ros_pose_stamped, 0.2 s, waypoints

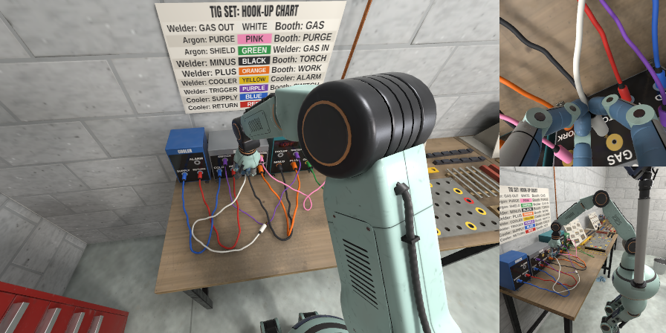R 541 143 141, 20 0 -98, 83 53 17, 0, tips 0 -3 146, 10 9 146, -7 4 143. Base. Head -8 46. Camera 52 199 685, 69 -10 -72, -14 -99 0
pose: {position: {x: 0.5414, y: 0.1433, z: 0.1412}, orientation: {x: 0.484, y: 0.869, z: 0.049, w: 0.086}}
gripper: {position: 0.0003}
thumb: {thumb_x: 0.0000, thumb_y: -0.0026, thumb_z: 0.1460}
index: {index_x: 0.0103, index_y: 0.0094, index_z: 0.1456}
middle: {middle_x: -0.0069, middle_y: 0.0038, middle_z: 0.1429}
base: {forward: 0.0000, left: 0.0000, turn_left: 0.000}
head: {pan: -0.138, tilt: 0.803}

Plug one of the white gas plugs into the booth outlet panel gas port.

pose: {position: {x: 0.5558, y: 0.1444, z: 0.1342}, orientation: {x: 0.484, y: 0.869, z: 0.051, w: 0.089}}
gripper: {position: 0.0250}
thumb: {thumb_x: 0.0000, thumb_y: 0.0214, thumb_z: 0.1290}
index: {index_x: -0.0185, index_y: -0.0106, index_z: 0.1217}
middle: {middle_x: 0.0161, middle_y: -0.0092, middle_z: 0.1249}
base: {forward: -0.0001, left: 0.0000, turn_left: 0.000}
